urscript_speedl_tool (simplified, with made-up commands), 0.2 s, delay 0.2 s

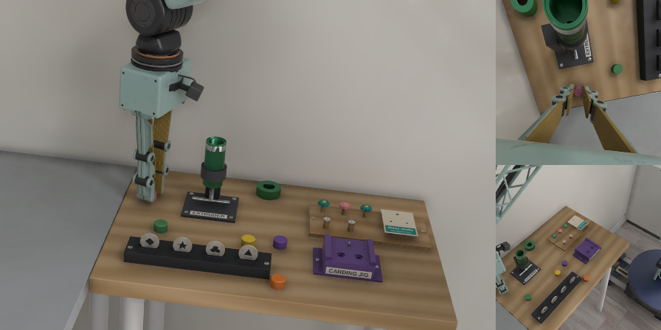R -113 702 1305, 0 100 0, -40 0 -92, 23. Camera 734, 4 44 90, 100 -10 0

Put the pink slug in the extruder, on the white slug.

speedl(in_tool([0.046, -0.009, -0.150, 0.00, 0.00, 0.00]), a=5)
rq_move(225)
